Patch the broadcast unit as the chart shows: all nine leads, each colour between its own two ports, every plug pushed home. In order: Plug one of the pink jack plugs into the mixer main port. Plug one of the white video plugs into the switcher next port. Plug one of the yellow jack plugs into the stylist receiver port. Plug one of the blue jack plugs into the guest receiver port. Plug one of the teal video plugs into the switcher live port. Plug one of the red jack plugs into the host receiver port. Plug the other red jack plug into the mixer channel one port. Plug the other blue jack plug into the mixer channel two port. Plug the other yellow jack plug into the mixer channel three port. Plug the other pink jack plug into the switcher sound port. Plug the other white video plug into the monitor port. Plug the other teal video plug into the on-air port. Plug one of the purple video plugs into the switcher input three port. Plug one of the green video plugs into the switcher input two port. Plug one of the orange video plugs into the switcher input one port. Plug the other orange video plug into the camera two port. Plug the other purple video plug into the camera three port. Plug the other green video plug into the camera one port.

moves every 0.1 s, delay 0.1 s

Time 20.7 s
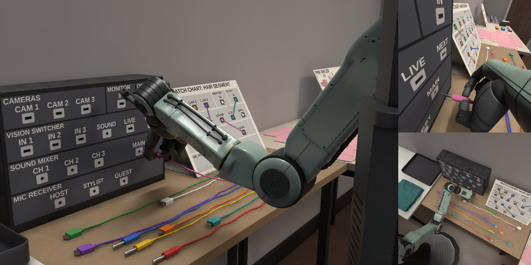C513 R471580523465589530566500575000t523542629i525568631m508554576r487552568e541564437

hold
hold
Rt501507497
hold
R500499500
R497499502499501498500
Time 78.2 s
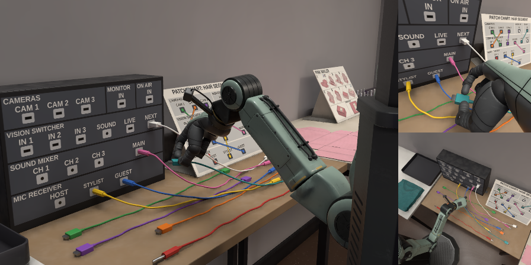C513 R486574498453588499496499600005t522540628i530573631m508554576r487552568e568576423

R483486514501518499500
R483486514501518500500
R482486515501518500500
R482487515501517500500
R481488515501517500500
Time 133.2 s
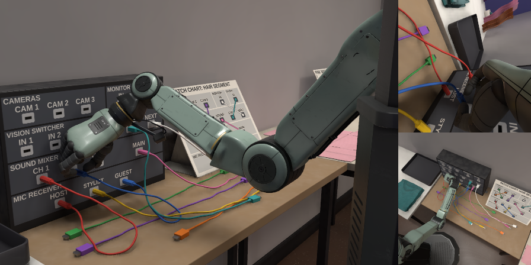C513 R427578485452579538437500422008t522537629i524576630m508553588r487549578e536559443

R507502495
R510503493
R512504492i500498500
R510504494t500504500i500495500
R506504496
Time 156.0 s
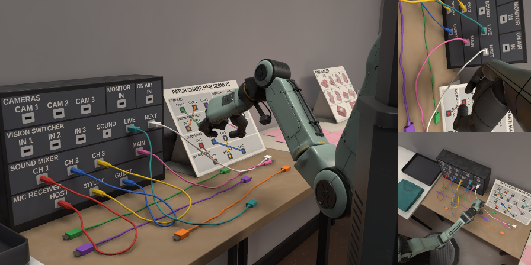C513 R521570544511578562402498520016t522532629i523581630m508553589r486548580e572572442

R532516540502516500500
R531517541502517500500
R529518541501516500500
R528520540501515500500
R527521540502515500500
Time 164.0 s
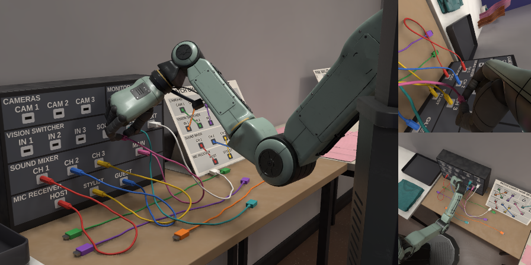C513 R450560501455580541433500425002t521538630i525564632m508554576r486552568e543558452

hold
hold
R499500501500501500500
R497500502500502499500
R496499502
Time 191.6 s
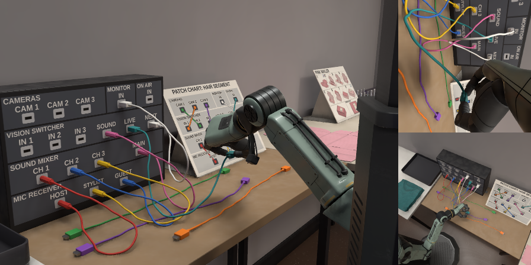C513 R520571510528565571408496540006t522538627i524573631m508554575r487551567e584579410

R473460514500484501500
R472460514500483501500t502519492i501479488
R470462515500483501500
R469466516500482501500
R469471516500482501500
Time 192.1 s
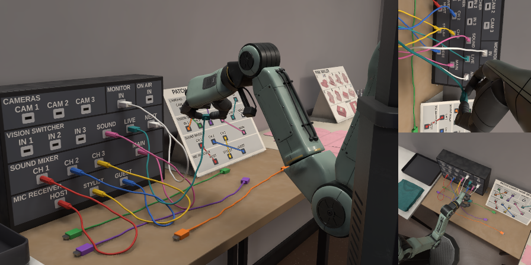C513 R501546518502564577400495506005t522539628i525573632m508554575r487551567e563572436

R469476516499482502500
R468483517499482502500
R468491519499482502500
R465503521499482502500
R464512522499484502500
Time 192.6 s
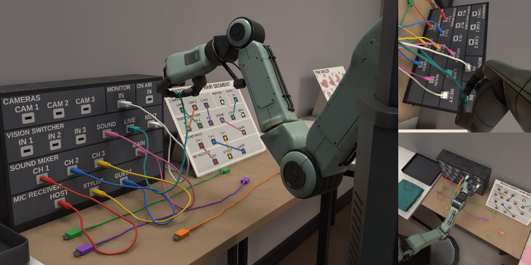C513 R481536528474565572404494471005t522539628i525573632m508554575r487551568e555562454

R470514520499490502500
R479513515500495502500
R489508508500498501500
hold
Rt503517492i503480487
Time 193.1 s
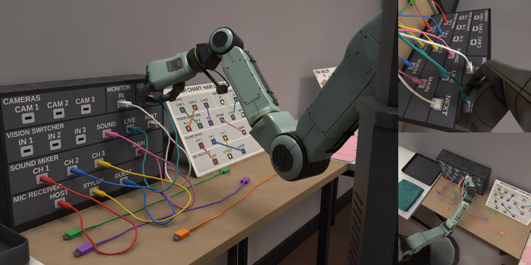C513 R469541536463565567409492458005t522539628i525573632m508554575r487551568e552559459

Rt502513494i502484490m500500499r500501499
R500501500t501508497i501488493
Ri502489493
R500500500500498500500
R501500501500494500500m500500501
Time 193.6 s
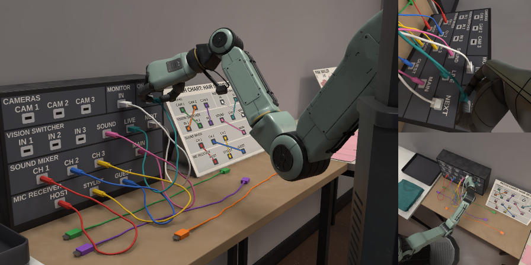C513 R469542536463564567409492459006t522538628i524573632m508554575r487552567e553559458

R502500502500490499500
R502501503500487498500
R502501503500485498500t501510496i503487492r500499501
R503500503500485499500t501513495i503485491
R503500503500485499500t501515494i503484490
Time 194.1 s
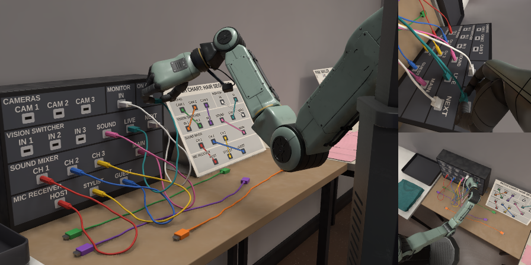C513 R469542536450565557421494439006t523538628i524573631m508554575r487552567e554554466

R502499503500486499500t502516493i504482489
R501499503500488499500t502518492i504480488
R501500502500491499500
R501500501500494499500t501515494i500483489
Rt501511496i500486492m500500499r500501499
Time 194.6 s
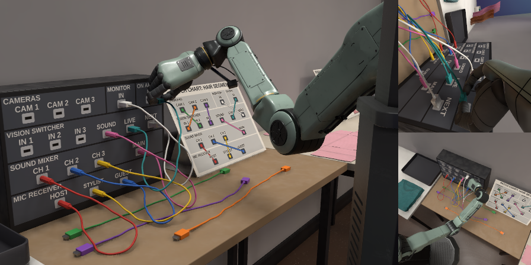C513 R469542537440566545437495423005t523539628i527573631m508554575r487551568e553548473

Rt500508497i498489493
Rt501508497
hold
hold
R499499501498501498500
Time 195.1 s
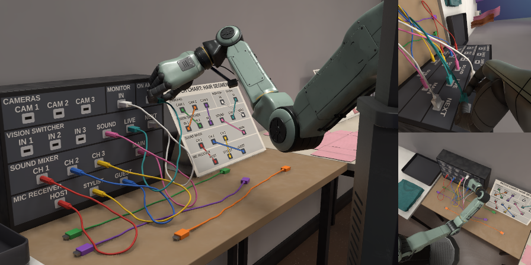C513 R470542537439566545438496422006t523538629i524572631m508554575r487552567e553548473

R498499501497501496500
R497499502498501497500
R496500502
R497500502
R498500503
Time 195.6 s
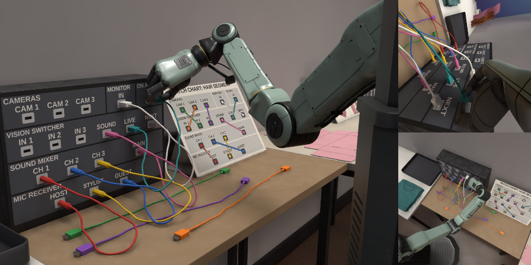C513 R468542538443569543436496423006t523538629i524572631m508554575r487552567e551545475

R498500503
R497500502
R497500502t500511496i503488493m500500501r500499501
R497501503t500513495i503486492
R496501503t500515494i503484491
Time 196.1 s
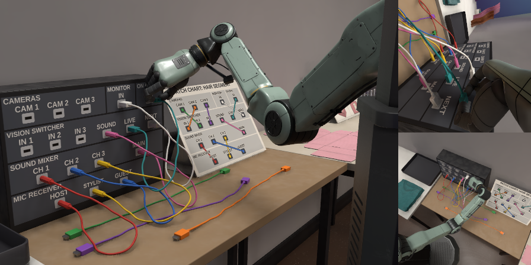C513 R467542539443569543437496423006t524538628i525572631m508554575r487552567e551544475

R496501503t501517493i503482489
R495502503t501519492i504481488
R495502504t501520491i505480487
R494502505i504480488
R493502506
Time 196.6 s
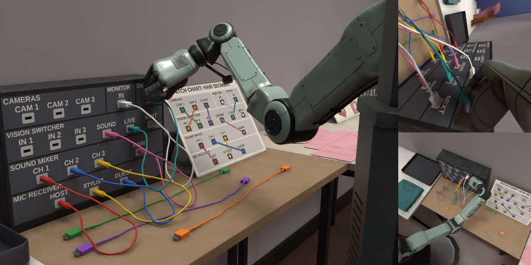C513 R467542539443569543437496423006t524538628i524573631m508554575r487551567e550544476

R493502506
R494502505
hold
hold
R497501502t500510496i501489494
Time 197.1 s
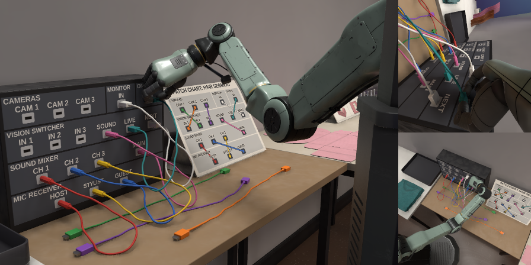C513 R466542540442569544437496423006t524538628i526572631m508554575r487551567e550543476

R499500500t499500500i500499500
R500500500t500499500i500501500
R500500499t500499500
R501499500t500499500i500501500
R501499500t500499500i500501500
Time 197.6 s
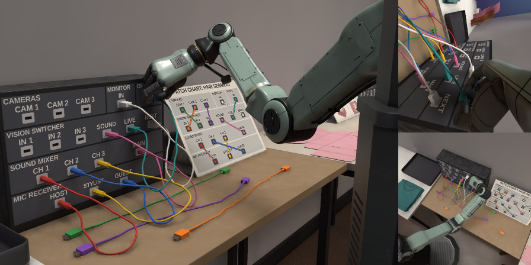C513 R466542540442569544437496423009t524536628i526574631m508554575r487551567e550544476

R504493497t500495500i500504499
R507486493t500498500i500502499
R510483487498503498500t500496500i499505500m500499503r500499502
R510484480496505496500t499498500i498505500m500498508r500499506
R505488472494508495500i498504500m500498509r500497508
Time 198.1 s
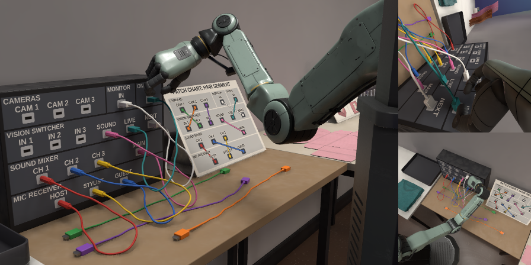C513 R470536536445571544434496425015t524532628i526579631m508553577r487551569e551544476

R499493467492512493500i498502500m500499508r500498508
R496499467490513492500m500500506r500499506
R495503468490513493500i499500500
R494506469490514493500t499500501m500501503r500500502
R493508469489514494500
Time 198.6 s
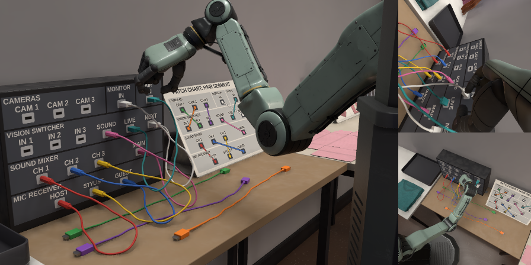C513 R470535518465584542418494443017t523531628i523582631m508552588r487549579e546548468

R492511469489513494500
R491512470489513495500
R491514471488513496500
R491516471488513496500
R490516471489513497500
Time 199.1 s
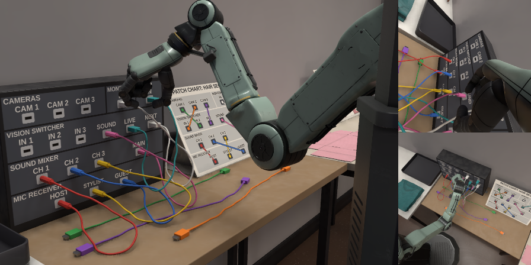C513 R465543499486595527404494471017t522531629i523582631m508553590r487548579e540554456

R490518471489514497500
R490519472488514498500
R490521472488513499500
R490521472488513500500
R490522472488513500500
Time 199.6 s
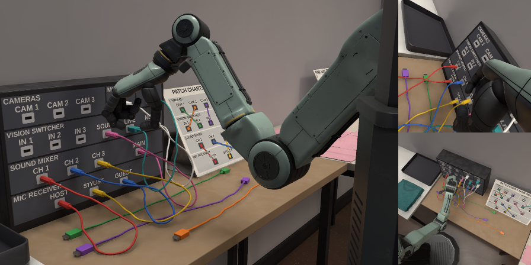C513 R461553484494599509400494496017t522531629i523582631m508553590r487548579e540559447

R490524472488513500500
R489525473488514501500
R489525472489514502500
R490526472489514503500
R490528473489513504500
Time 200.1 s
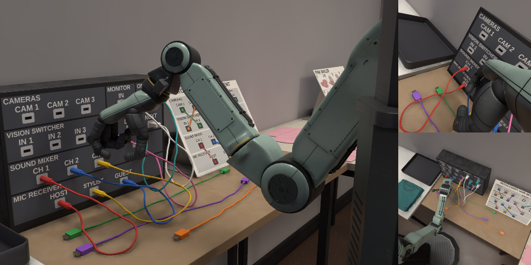C513 R454569465491599486404495527017t522531629i523582631m508553590r487548579e546567433

R489529474489513504500
R489530473488514504500
R489532473489514505500
R489534473490513506500
R490535475491513506500
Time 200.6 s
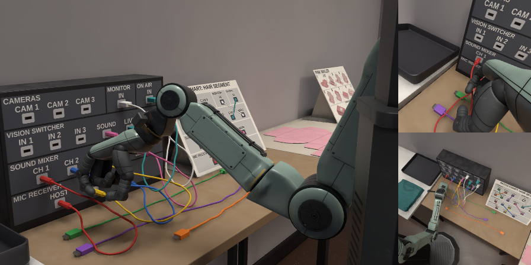C513 R447586450477592469415496552017t522531629i523582631m508553590r487548579e557574422

R492532481493510505500
R495527488495506504500
R497515495
R500505499500501501500
R500500500500501500500
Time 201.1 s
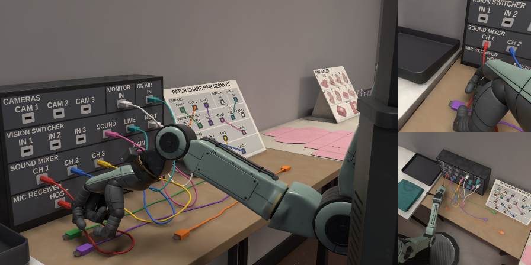C513 R444597444469588465421496561017t522531629i523582631m508553590r487548579e564576417

hold
hold
R495508494500501500500
R490516488500502500500
R491519489
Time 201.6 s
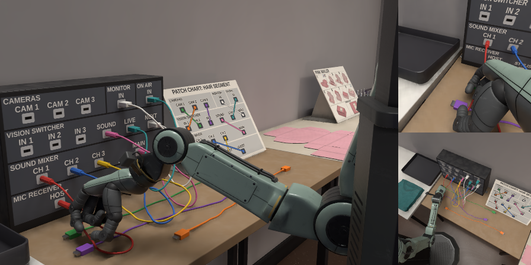C513 R442601441468588465422497563017t522531629i523582631m508553590r487548579e563576416

R496517495
R502512502
R506507506t500502500i500498500
R504504505t500505500i501495500
hold
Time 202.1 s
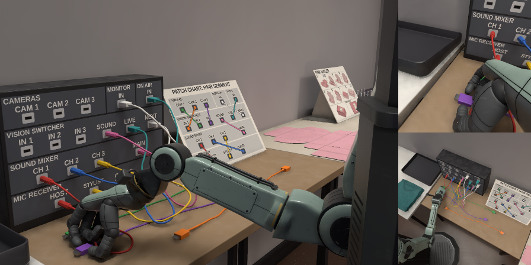C513 R442606441468588465423497563014t523533629i523580631m508553590r487548580e565576415

R500503501i500495500
Rt499502500i500495500
Ri500495500
Rt499502500i501495500
Rt499501499i500497498
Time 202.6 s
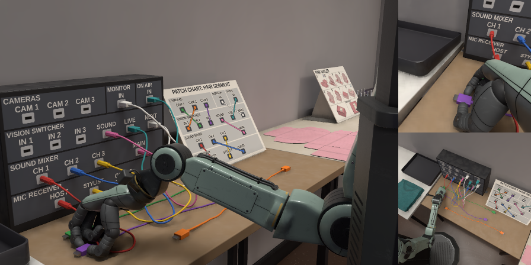C513 R442606441468588465423497563008t523536629i524573631m508553590r487548580e565576415

R501502500t500508497i502492496m500500497r500500497
Rt500514494i502487493m500499496r500500496
Rt501515494i503486493
R500501500m500500496r500500497
Rm500500496r500500497
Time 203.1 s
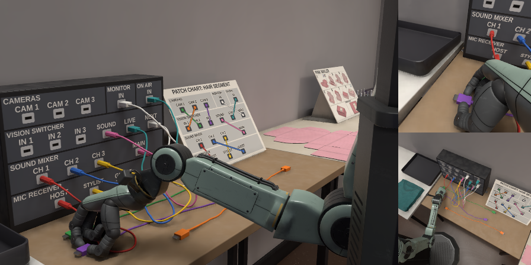C513 R442606441468588465423497563006t523537628i525572630m508552586r487548576e565577415

Ri502485493m500500496r500500497
Rm500500496r500501497
R500499500t501517493i502483491m500500496r500501497
R500489499500501500500t501520491i503481489m500500496r500501497
R501477500500502500500t501519491m500500497r500501497
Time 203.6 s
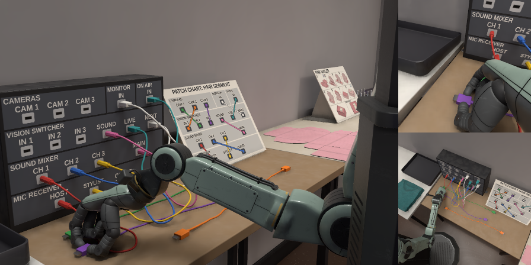C513 R442604441468588466423497564006t523537629i524572631m508552579r487550570e565577415

R501470502500508500500t501515493i503485492m500501497r500501497
R501468504499514500500t501514494r500501498
R500472506499517500500t501516493i503484491m500501498r500502499
R500477509499518500500t502518492i504482490
R500481511500519500500t502520490i503480488m500501500
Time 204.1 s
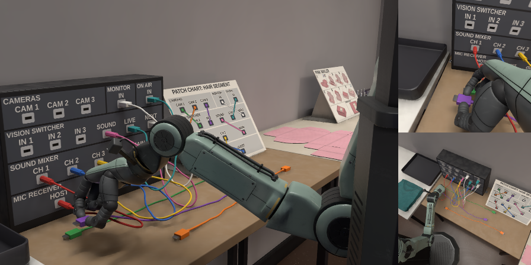C513 R442589444459588474442497581006t522537629i524572631m508554575r487552567e562576415

R499483513500519500500t502521490i504479488
R499483514500519500500
R499484516500519500500
R499485516500519500500
R499486517500519500500
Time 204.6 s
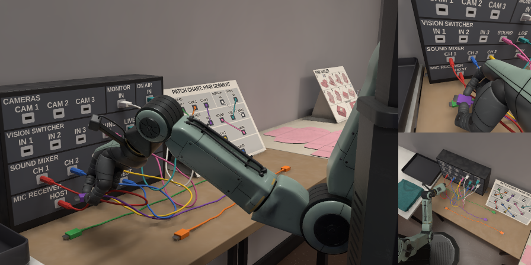C513 R441580454452587490475498597006t522537629i524572632m508554576r487552567e554574414

R499487517500518499500
R499487518500518499500
R498486519500519500500
R498487519501519500500
R499487519501519499500
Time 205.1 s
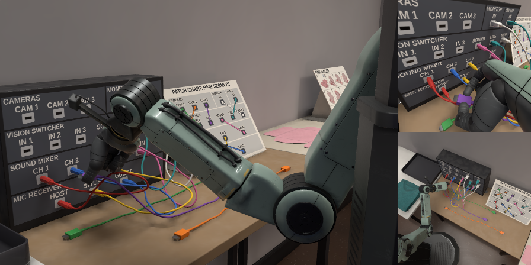C513 R441572465451587507511498599006t522537629i524572632m508554576r487552567e542569416

R499487519500519499500
R499487520500519499500
R499488521500519499500
R498488521500518499500
R497488521500518498500
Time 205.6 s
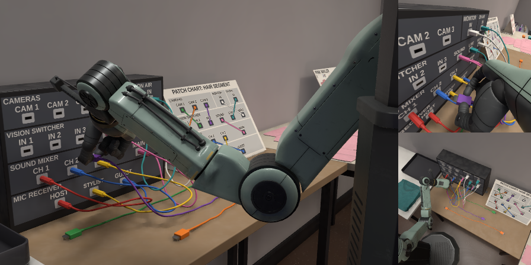C513 R440566477458587524546498589006t522537629i524572632m508554576r487552567e528560419

R495489522500519498500
R493491523500518499500
R490494523500514499500
R488497520500509499500
R492499511500504499500
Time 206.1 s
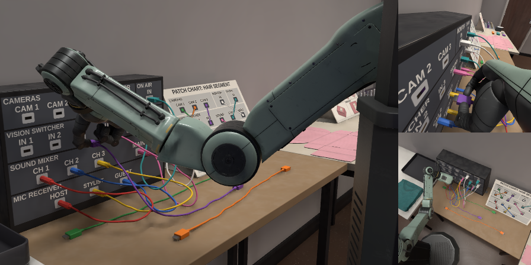C513 R436562490469588535570497571006t522537629i524572632m508554576r487552567e513546426

R497499503500501500500
Ri504480488
Rt502516493i503484491m500500499r500500499
Rt501511495i502488493
Rt501511496i502488494
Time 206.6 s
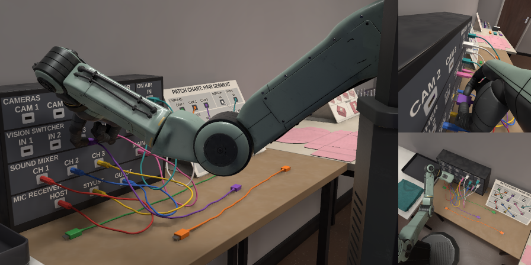C513 R435562490469588535571497571006t522537629i524572632m508554575r487552567e512544426

hold
Rm500500501
R501500500
hold
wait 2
R497499502
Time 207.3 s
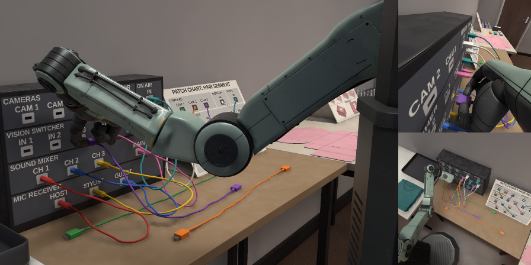C513 R435562490469588535571497571006t522537629i524572632m508554576r487552567e512545426

R493498505500501501500
R494498505
R496499503
R497500502
R497500502500501501500
